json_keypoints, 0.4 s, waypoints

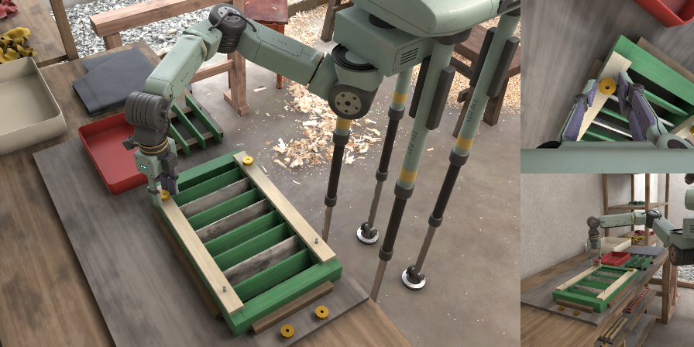R 747 -66 103, 0 0 -100, -89 -45 0, 35. Base. Camera 1007 747 981, -39 -59 -71, -83 56 0
{"arm": {"points": [747.3, -65.2, 222.9, 772.0, -53.0, 102.9, 722.7, -78.1, 102.9]}, "base": [0.0, 0.0, 0.000]}

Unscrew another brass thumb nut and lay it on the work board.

{"arm": {"points": [747.0, -65.3, 222.2, 756.4, -69.0, 102.2, 737.5, -61.4, 102.2]}}
